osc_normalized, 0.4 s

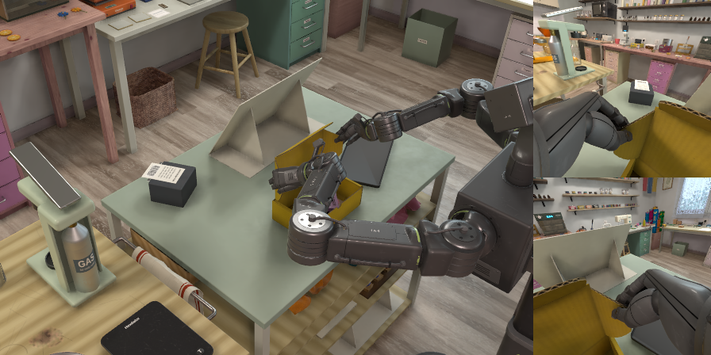R 617 -114 989, 57 41 -71, 58 -81 0, 0, tips 13 33 104, 18 44 106, 3 43 105, -11 43 102, -24 40 92. L 616 151 990, 57 -41 -71, -59 -81 0, 0, tips 13 -33 104, 18 -44 106, 3 -44 105, -11 -43 102, -23 -40 91. Base. Camera -224 1139 2027, 52 -58 -62, -74 -68 1

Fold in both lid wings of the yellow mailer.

[-0.044, 0.079, -0.004, -0.016, -0.018, 0.105, 0.90, 0.008, -0.028, 0.003, 0.003, 0.041, 0.005, 0.001, 0.029, -0.004, 0.001, 0.035, -0.001, 0.000, 0.030, 0.000, -0.046, -0.067, -0.002, 0.016, -0.018, -0.108, 0.84, -0.001, 0.037, 0.003, 0.002, -0.044, 0.005, 0.000, -0.035, 0.003, -0.001, -0.035, 0.000, -0.005, -0.025, -0.001, 0.000, 0.000, 0.000]
